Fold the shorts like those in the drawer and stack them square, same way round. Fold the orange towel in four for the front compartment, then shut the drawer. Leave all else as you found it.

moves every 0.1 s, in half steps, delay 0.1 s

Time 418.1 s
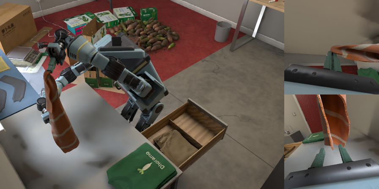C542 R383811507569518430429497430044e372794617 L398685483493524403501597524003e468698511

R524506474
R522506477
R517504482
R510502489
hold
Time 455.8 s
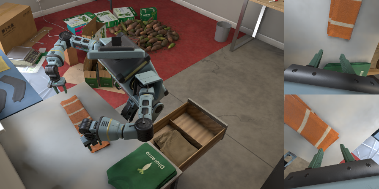C542 R359825602513599503401513505055e362753675 L440819475509599512583486555054e511757461

R513514508501536504500 L526496480501498504500
R511514506499536504500 L524496479501498504500
R511514508500538502500 L526496480499500504500
R509516508500536502500 L526496480499500504500
R509518506500536502500 L526496480501500506500
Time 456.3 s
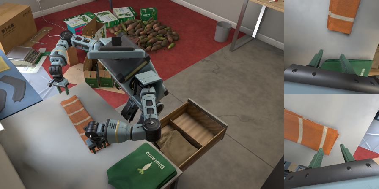C542 R362828604509600499408509538055e364755679 L447818470505599513583489555054e521758462

R509520506500536502500 L526498480501500506500
R509522506498536500500 L526496480501500504500
R509522506498532500500e503502507 L523496481501500504500
R507520505498530500500 L521496483
R508516503500526500500 L519496485499498504500
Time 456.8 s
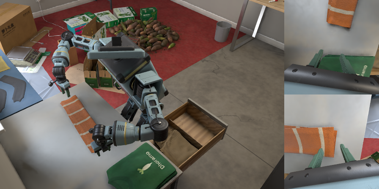C542 R365834606507600495425509566055e365757682 L454817464500599514583492555054e530759463

R507514505500524500500 L516498486499498504500
R506512503500520502500 L514498488
R504512503498518500500 L514498490500500502500
R504510503498514500500 L509498491
R502506502500510500500 L507500495
